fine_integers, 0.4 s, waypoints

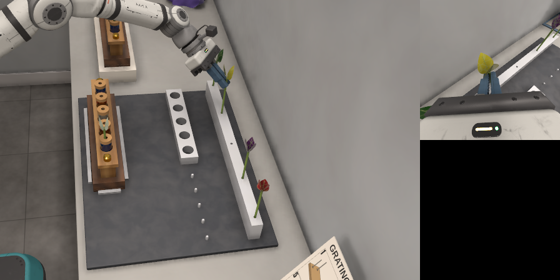R 851 162 184, 62 -44 -65, -57 -82 2, 4. Base. Camera 481 -999 1154, 21 68 -70, 98 -20 9
85125,16218,18392,25154,-7752,11530,397,0,0,0

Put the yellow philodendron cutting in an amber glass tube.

83401,15675,25613,25146,-7769,11533,3,2,2,0
